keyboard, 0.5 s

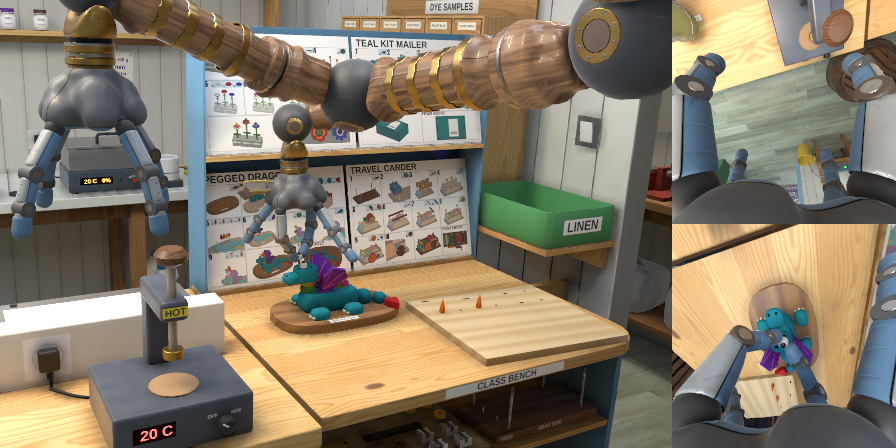R -65 469 1509, 7 100 3, 52 -6 85, 13, tips 0 -17 179, 139 0 163, 0 16 179, -138 0 165. L -300 233 909, 0 100 0, 54 0 84, 195, tips 0 110 179, 110 0 179, 0 -110 179, -110 0 179. Base. Camera 1490, 1 26 97, 100 -4 0

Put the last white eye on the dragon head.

R> d2 f6 x3
